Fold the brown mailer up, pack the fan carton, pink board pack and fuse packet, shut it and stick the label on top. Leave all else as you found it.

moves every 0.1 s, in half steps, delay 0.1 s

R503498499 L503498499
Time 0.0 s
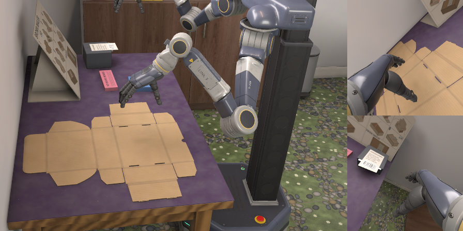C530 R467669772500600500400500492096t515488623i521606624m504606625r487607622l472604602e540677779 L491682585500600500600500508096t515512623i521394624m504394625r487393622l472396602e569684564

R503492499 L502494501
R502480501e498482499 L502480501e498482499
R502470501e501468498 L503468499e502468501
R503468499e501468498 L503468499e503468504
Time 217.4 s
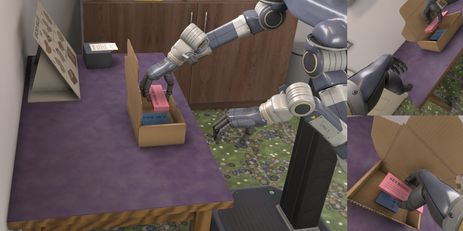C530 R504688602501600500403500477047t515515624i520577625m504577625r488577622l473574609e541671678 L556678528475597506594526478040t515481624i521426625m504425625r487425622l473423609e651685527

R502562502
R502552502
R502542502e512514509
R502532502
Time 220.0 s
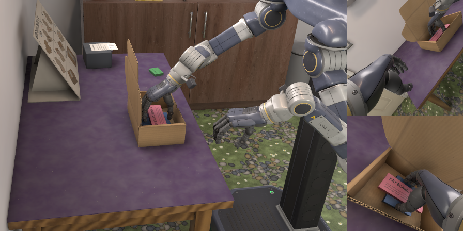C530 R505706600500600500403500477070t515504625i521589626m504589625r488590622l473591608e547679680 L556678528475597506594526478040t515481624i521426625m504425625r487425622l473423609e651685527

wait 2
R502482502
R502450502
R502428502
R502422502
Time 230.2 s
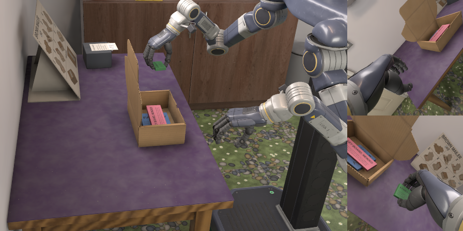C530 R503683657500600500407500463037t515519624i520571625m504571625r487570622l472567609e563680717 L556678528475597506594526478040t515481624i521426625m504425625r487425622l473423609e651685527

R505500393500508500500
R505500391500508502500e441476430
R503500392500508502500t498516497i501492498m501494498e446472427
R503500392498508500500e454474419
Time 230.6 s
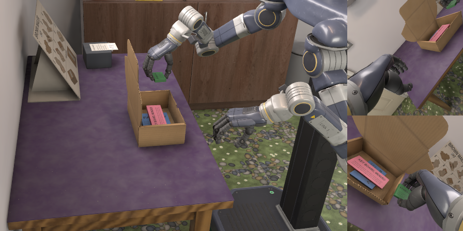C530 R504683633500600500405500469037t515519624i520571625m504571625r487570622l472567609e550676703 L556678528475597506594526478040t515481624i521426625m504425625r487425622l473423609e651685527

R504500395498508500500e461476414
R505506403500508502500e473480418
R504516415500506502500e485486429
R503536439498504502500
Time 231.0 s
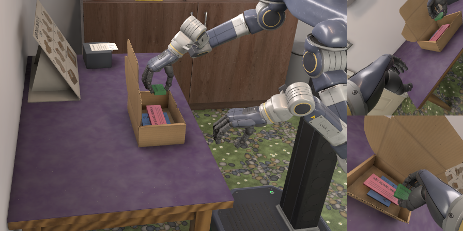C530 R504684610500600500403500475037t514519624i522571625m504571625r488571622l472567609e541670685 L556678528475597506594526478040t515481624i521426625m504425625r487425622l473423609e651685527

R503552468t501516497i499493499
R503558488
R502554498
R502546502500500500500
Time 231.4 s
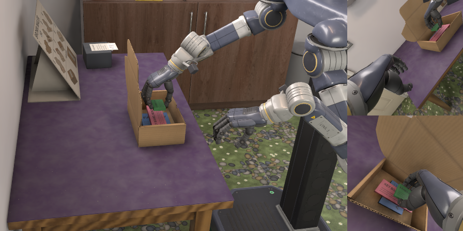C530 R505694600500600500403500477037t515519624i521571625m504571625r488571622l472567609e543673679 L556678528475597506594526478040t515481624i521426625m504425625r487425622l473423609e651685527

R502536502
R502520502
hold
hold
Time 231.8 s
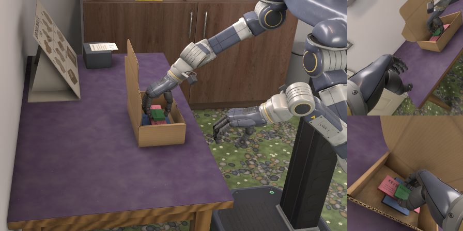C530 R505702600500600500403500477037t515519624i521571625m504571625r488571622l472567609e546677680 L556678528475597506594526478040t515481624i521426625m504425625r487425622l473423609e651685527

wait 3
R499498504
hold
R501498504
hold
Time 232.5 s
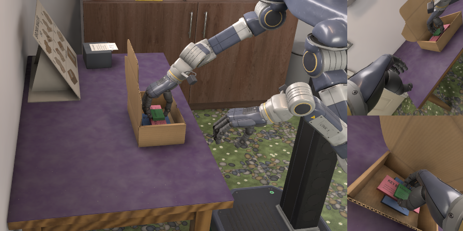C530 R504702600500600500403500477037t515519624i521571625m504571625r488571622l472567609e546677680 L556678528475597506594526478040t515481624i521426625m504425625r487425622l473423609e651685527

hold
Rt501512498i500494499m500496499r500498500
Rt500504500i500498500m500499500r500499500
Rt500499500i500501500m500501500r500501500l500501500
Rt499498500i500502500m500502500r500503500l500503500
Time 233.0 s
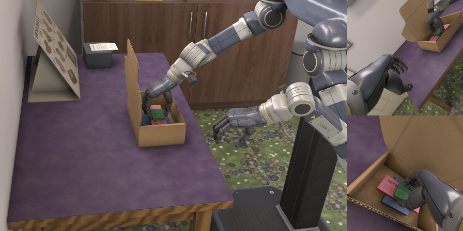C530 R505702601500600500403500477038t515518625i521571626m504571625r487571622l472567609e546677680 L556678528475597506594526478040t515481624i521426625m504425625r487425622l473423609e651685527

Rt500497500i500503500m500503500r500504500l500504500
Rt500496500i500504500m500504500r500505500l500505500
Rt500492500i500511500m500511500r500511500l500515500
Rt500494500r500510500l501513500
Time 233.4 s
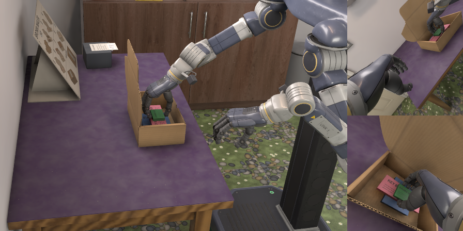C530 R505702601500600500403500477045t515515625i521575626m504574625r487575622l472571609e546677680 L556678528475597506594526478040t515481624i521426625m504425625r487425622l473423609e651685527

hold
Rt500499500l500505500
hold
R502498502
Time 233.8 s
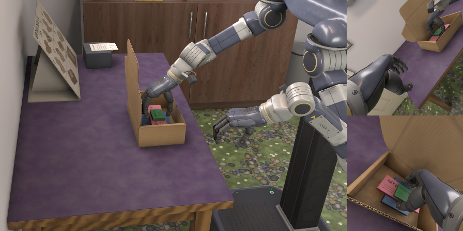C530 R505702601500600500403500477060t515509625i521584626m504584625r487585622l473585610e546677680 L556678528475597506594526478040t515481624i521426625m504425625r487425622l473423609e651685527

Rt500501500
hold
R502494502l500500499e494492501
R502470502e486482497
R502446502e481474492
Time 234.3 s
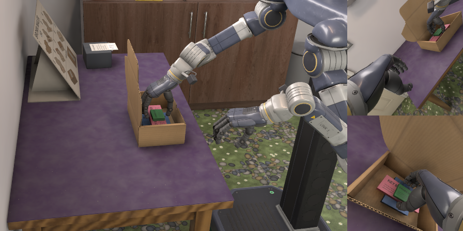C530 R505702601500600500403500477060t515509625i521584626m504584625r487585622l473587610e545677680 L556678528475597506594526478040t515481624i521426625m504425625r487425622l473423609e651685527

R502436500e478468487
R502436502
R502434502
R502438502
